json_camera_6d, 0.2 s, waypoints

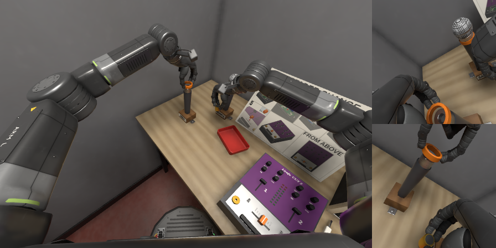R 147 -87 611, 0 64 77, -46 -68 57, 14, tips 15 30 124, 24 60 125, 6 56 125, -10 43 56, -22 42 51. L 8 -184 600, 0 65 76, -62 60 -50, 38, tips 15 -19 124, 23 -73 125, 6 -72 125, -10 -43 55, -22 -42 51. Base. Head -2 49. Camera 564, 0 -64 -76
{"right": {"position": [0.147, -0.087, 0.611], "rotation": [-0.888, 0.355, -0.293, -0.460, -0.683, 0.567], "gripper": 0.014, "thumb": [0.015, 0.030, 0.124], "index": [0.024, 0.060, 0.125], "middle": [0.006, 0.056, 0.125], "ring": [-0.010, 0.043, 0.056], "little": [-0.022, 0.042, 0.051]}, "left": {"position": [0.008, -0.184, 0.600], "rotation": [0.782, 0.474, -0.406, -0.624, 0.598, -0.503], "gripper": 0.038, "thumb": [0.015, -0.019, 0.124], "index": [0.023, -0.073, 0.125], "middle": [0.006, -0.072, 0.125], "ring": [-0.010, -0.043, 0.055], "little": [-0.022, -0.042, 0.051]}, "base": [0.000, 0.000, 0.000], "head": [-0.033, 0.854]}

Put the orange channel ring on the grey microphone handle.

{"right": {"position": [0.147, -0.087, 0.611], "rotation": [-0.888, 0.355, -0.293, -0.460, -0.683, 0.567], "gripper": 0.000, "thumb": [0.017, 0.043, 0.121], "index": [0.022, 0.049, 0.121], "middle": [0.006, 0.054, 0.124], "ring": [-0.010, 0.043, 0.055], "little": [-0.021, 0.042, 0.051]}, "left": {"position": [0.008, -0.180, 0.605], "rotation": [0.782, 0.474, -0.405, -0.624, 0.598, -0.503], "gripper": 0.023, "thumb": [0.015, -0.033, 0.122], "index": [0.023, -0.065, 0.124], "middle": [0.007, -0.064, 0.123], "ring": [-0.010, -0.044, 0.055], "little": [-0.021, -0.042, 0.051]}, "base": [0.000, 0.000, 0.000], "head": [-0.036, 0.853]}
